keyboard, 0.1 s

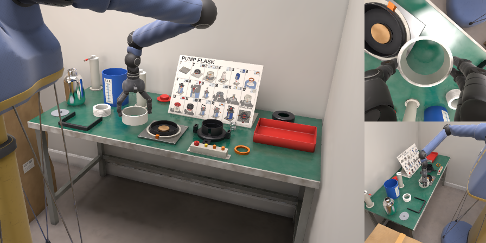R -223 741 1670, 0 100 1, -98 0 -18, 124, tips 0 -75 177, 15 72 178, -15 71 179. Base. Camera 846, 1 43 90, 100 -2 0

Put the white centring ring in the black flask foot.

> d21 r2 s5 x15
